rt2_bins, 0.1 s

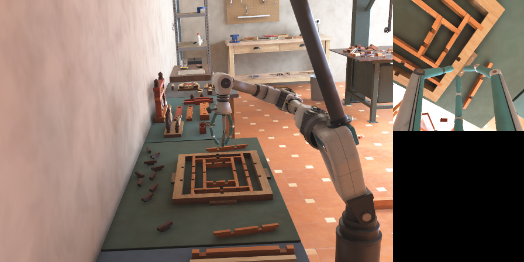R 489 -463 75, 6 2 -100, 10 -100 -1, 30, tips 0 -21 199, 19 11 199, -18 11 199. Base. Camera 549 1380 710, 3 -96 -29, -100 -1 -6

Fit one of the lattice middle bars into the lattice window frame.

0 124 110 127 127 129 132 211 128 128 128 128 128 128 128 128 128 128 128 128
